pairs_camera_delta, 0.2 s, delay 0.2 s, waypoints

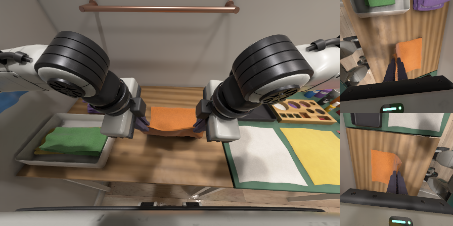R 91 50 378, -11 39 92, -5 92 -39, 3. L -84 44 382, 13 40 91, 5 -92 40, 8. Base. Head 0 50. Camera 1279, 0 -64 -77

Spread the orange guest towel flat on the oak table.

R: position x=+2 y=-39 z=-5 rotation rx=+3.0 ry=+0.0 rz=+0.0 grip=-3 | L: position x=+2 y=-40 z=-5 rotation rx=+3.0 ry=+0.4 rz=-0.3 grip=-1 | base forward=+0 left=+0 turn_left=+0.0
